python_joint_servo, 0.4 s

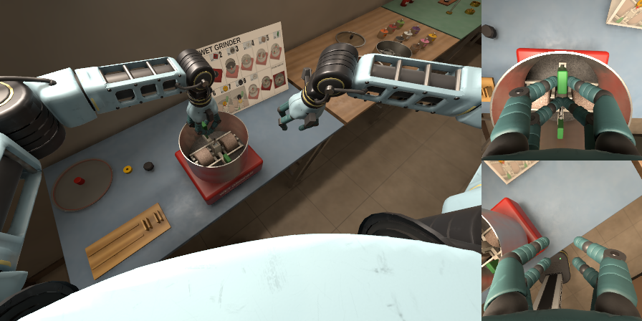R joints 91 69 -94 127 -107 78 -20, 448 -237 255, 30 0 -95, -16 -99 -5, 34, tips 18 -25 131, 19 25 131, -19 25 131, -19 -25 131. L joints 91 14 -102 79 -94 79 4, 521 29 201, 10 6 -99, 46 -89 0, 9, tips 19 13 131, 19 -12 131, -19 -4 130, -19 7 130. Torso joints 854. Base. Camera 119 -14 676, 47 -9 -88, -19 -98 0
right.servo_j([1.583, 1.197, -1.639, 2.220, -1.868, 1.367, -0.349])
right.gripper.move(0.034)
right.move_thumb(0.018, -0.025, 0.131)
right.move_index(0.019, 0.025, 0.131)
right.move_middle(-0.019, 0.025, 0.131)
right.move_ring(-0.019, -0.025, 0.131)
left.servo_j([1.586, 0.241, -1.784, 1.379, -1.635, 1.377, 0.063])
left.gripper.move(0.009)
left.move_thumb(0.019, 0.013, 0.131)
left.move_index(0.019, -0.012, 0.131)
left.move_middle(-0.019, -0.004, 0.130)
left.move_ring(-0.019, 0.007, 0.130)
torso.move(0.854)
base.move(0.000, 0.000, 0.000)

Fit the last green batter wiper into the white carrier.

right.gripper.move(0.035)
right.move_ring(-0.019, -0.025, 0.130)
left.servo_j([1.565, 0.236, -1.796, 1.370, -1.650, 1.356, 0.065])
left.gripper.move(0.000)
left.move_thumb(0.019, 0.003, 0.127)
left.move_index(0.019, 0.006, 0.123)
left.move_middle(-0.019, 0.010, 0.122)
left.move_ring(-0.019, -0.007, 0.123)
